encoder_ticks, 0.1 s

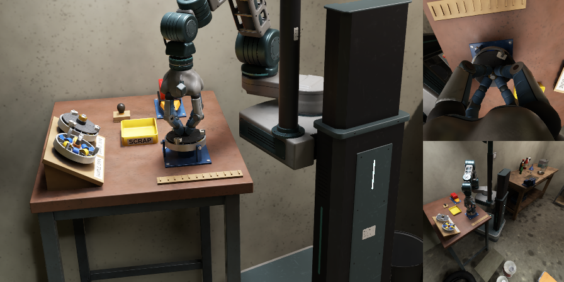R joints -29 -88 18 98 0 63 100, 30 428 86, 0 0 -100, 95 30 0, 14, tips 0 -16 156, 15 0 157, 0 16 157, -17 0 157. Torso joints 544. Base. Camera -1363 1110 714, 81 -44 -40, -49 -87 -3
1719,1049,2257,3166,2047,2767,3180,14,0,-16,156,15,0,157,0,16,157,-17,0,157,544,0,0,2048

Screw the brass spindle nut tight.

1718,1050,2258,3166,2047,2767,3191,0,0,2,146,-15,0,137,-2,-13,138,15,0,135,544,0,0,2048
